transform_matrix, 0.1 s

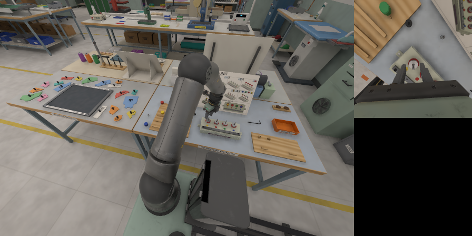R -124 -521 95, 4 0 -100, -61 -79 -2, 37. Base. Camera -49 76 736, 16 -62 -77, -97 -25 0
matrix: 0.792 -0.609 0.041 -0.124 -0.610 -0.793 -0.001 -0.521 0.033 -0.024 -0.999 0.095; gripper: 0.037
base: 0.000 0.000 0.000

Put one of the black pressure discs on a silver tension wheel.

matrix: 0.861 -0.499 0.098 -0.106 -0.501 -0.865 -0.001 -0.536 0.085 -0.048 -0.995 0.098
